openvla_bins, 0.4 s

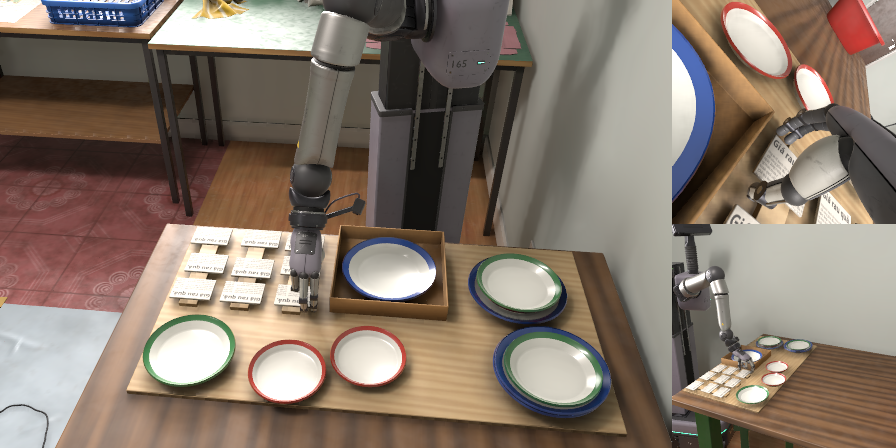R -42 119 1082, -1 78 63, -11 62 -77, 56, tips 12 5 105, 20 73 105, 5 74 106, -8 34 55. Base. Camera 796, 1 -78 -62

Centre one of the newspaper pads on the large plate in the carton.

128 129 128 128 128 128 147 129 128 128 128 126 128 128 126 128 128 128 128 128 128 128
